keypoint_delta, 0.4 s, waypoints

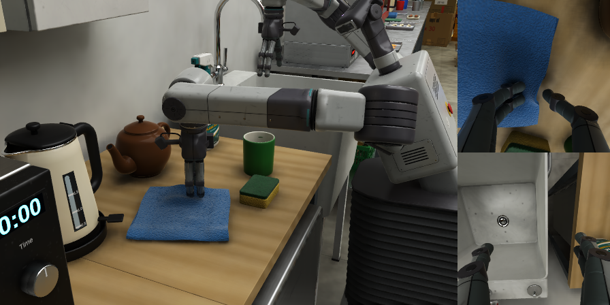R 134 311 1379, 0 100 0, -42 0 -91, 126, tips 0 -75 146, 12 74 147, -12 74 147. L -75 475 895, 0 99 11, -2 -11 99, 27, tips 0 23 145, 12 -21 146, -12 -21 146. Camera 501, 0 40 92, 100 0 0

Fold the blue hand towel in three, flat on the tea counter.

R500500500500500500500500500 L499502495501501483500497512t500492500i500508500m500506500
